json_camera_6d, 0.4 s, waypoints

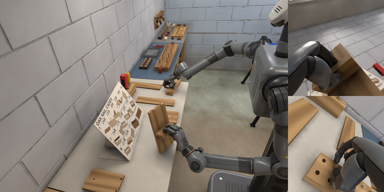R 207 -63 1577, 8 82 56, -89 -19 41, 2, tips 18 33 107, 25 60 108, 6 44 70, -13 41 62. L 131 181 1029, -65 -22 73, 13 91 39, 9, tips 17 -32 123, 24 -58 125, 6 -57 124, -13 -55 121. Base. Camera 892, -8 -82 -57
{"right": {"position": [0.207, -0.063, 1.577], "rotation": [-0.441, 0.536, -0.719, -0.894, -0.188, 0.408], "gripper": 0.002, "thumb": [0.018, 0.033, 0.107], "index": [0.025, 0.060, 0.108], "middle": [0.006, 0.044, 0.070], "ring": [-0.013, 0.041, 0.062]}, "left": {"position": [0.131, 0.181, 1.029], "rotation": [0.751, -0.347, 0.562, 0.131, 0.912, 0.389], "gripper": 0.009, "thumb": [0.017, -0.032, 0.123], "index": [0.024, -0.058, 0.125], "middle": [0.006, -0.057, 0.124], "ring": [-0.013, -0.055, 0.121]}, "base": [0.000, 0.000, 0.000]}

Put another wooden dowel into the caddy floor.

{"right": {"position": [0.207, -0.063, 1.577], "rotation": [-0.441, 0.537, -0.719, -0.893, -0.188, 0.408], "gripper": 0.005, "thumb": [0.018, 0.032, 0.107], "index": [0.025, 0.061, 0.109], "middle": [0.006, 0.044, 0.071], "ring": [-0.013, 0.041, 0.065]}, "left": {"position": [0.140, 0.167, 1.055], "rotation": [0.788, -0.322, 0.525, 0.115, 0.914, 0.388], "gripper": 0.000, "thumb": [0.025, -0.079, 0.094], "index": [0.022, -0.028, 0.108], "middle": [0.006, -0.042, 0.116], "ring": [-0.013, -0.049, 0.118]}, "base": [0.000, 0.000, 0.000]}
